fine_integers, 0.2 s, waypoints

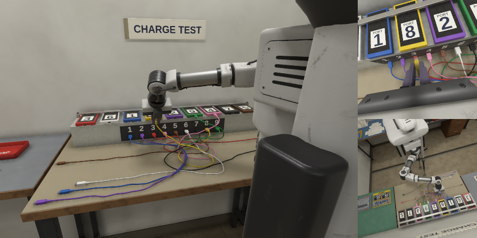R 836 52 117, 57 -10 -82, -16 -99 1, 11. Base. Camera 54 271 410, 87 -36 -33, -38 -92 0
83577,5216,11742,29288,-2369,9279,1092,0,0,0

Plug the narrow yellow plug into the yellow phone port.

84788,5139,11740,29291,-2402,9324,0,4,-1,0
